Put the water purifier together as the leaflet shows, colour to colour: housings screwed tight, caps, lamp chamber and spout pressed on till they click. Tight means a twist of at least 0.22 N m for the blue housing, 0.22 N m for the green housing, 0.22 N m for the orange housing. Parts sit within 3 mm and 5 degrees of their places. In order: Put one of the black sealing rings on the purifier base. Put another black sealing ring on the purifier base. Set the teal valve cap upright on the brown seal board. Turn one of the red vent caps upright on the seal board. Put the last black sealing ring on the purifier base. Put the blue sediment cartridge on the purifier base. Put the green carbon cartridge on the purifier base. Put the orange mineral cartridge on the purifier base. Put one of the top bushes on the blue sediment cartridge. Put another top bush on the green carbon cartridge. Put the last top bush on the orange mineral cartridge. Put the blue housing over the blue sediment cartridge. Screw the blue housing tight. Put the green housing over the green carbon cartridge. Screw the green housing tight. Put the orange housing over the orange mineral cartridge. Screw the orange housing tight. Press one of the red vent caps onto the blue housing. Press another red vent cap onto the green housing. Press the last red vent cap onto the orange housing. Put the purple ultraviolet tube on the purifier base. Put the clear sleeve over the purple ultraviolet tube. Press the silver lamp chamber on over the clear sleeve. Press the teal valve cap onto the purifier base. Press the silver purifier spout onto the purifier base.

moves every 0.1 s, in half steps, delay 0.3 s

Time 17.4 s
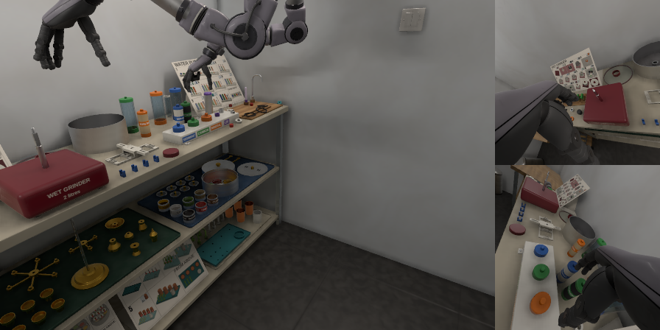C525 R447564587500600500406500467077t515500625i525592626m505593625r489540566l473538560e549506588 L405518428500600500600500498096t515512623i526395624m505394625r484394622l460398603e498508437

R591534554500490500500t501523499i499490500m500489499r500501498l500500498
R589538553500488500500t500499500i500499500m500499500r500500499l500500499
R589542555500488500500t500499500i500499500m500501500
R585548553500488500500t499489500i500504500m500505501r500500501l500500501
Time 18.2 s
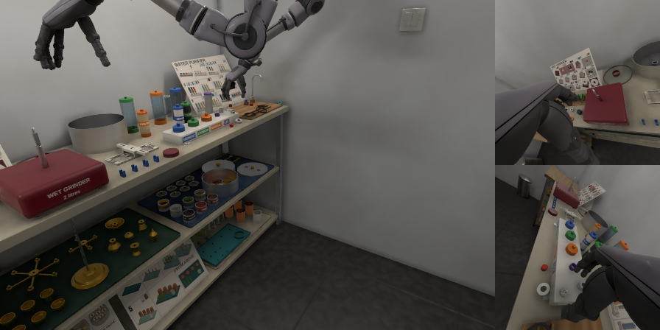C525 R485580610500600500412500452065t515508625i524587626m505588625r489540565l473538559e567480614 L405518428500600500600500498096t515512623i526395624m505394625r484394622l460398603e498508437

R528538514498494500500
R513524507
hold
R500500500
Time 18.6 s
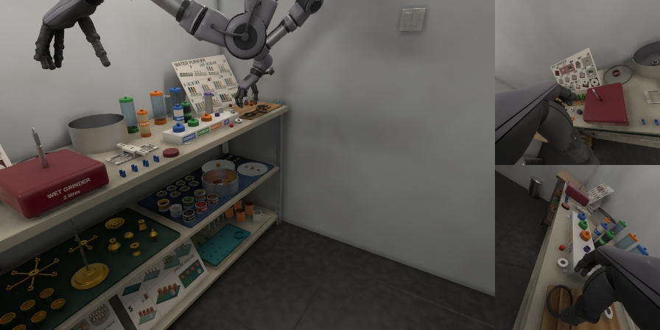C525 R498591618500600500415500447069t515505624i524589626m505590625r489540566l473538559e566481614 L405518428500600500600500498096t515512623i526395624m505394625r484394622l460398603e498508437

hold
R500502500
R500518500502500498500
R500534498
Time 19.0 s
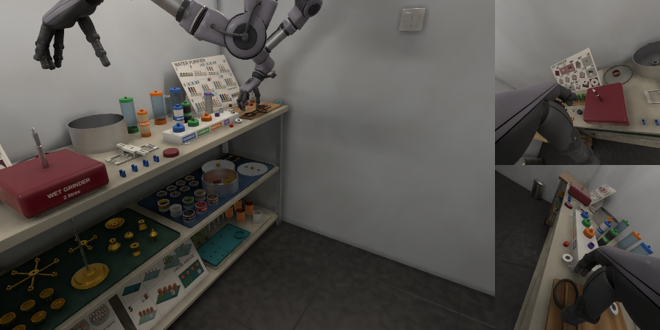C525 R499594619500600500416499445069t515505624i524589626m505590625r489540566l473538559e564483613 L405518428500600500600500498096t515512623i526395624m505394625r484394622l460398603e498508437

R501540496
R498534500t500503500m500498500
R500522500i500497500m500496500
R500512500t500506500i500499500m500498500r500500499
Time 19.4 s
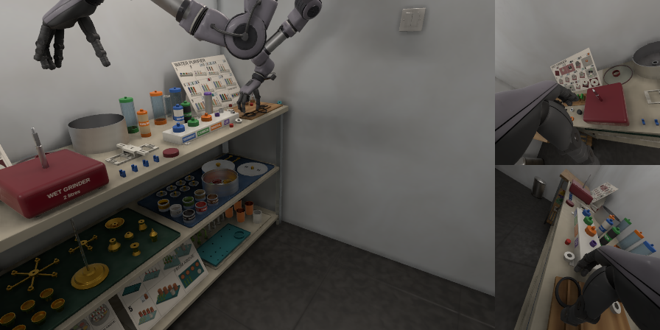C525 R500597619500600500416500445069t515505624i524589626m505590625r489540566l473538559e563486611 L405518428500600500600500498096t515512623i526395624m505394625r484394622l460398603e498508437

R500506500t500501500i500501500m500499500r500499500
Ri500499500m500499500r500500501
Rr500500501
Rt500502500i500501500m500498500
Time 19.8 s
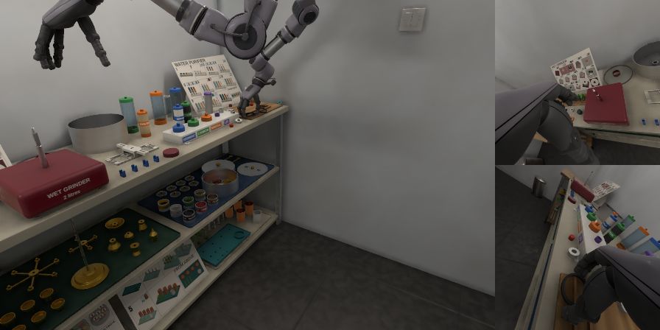C525 R500603618500600501416501445064t515508624i524587626m505587625r489540566l473538559e560491607 L405518428500600500600500498096t515512623i526395624m505394625r484394622l460398603e498508437

Rt500506500i500498500m500495500
Rt500509500i500495500m500492500
Rt500510500i499491499m500490500
Rt500499500i499490500m500501500
Rt500501500i500501500m500498499r500500499
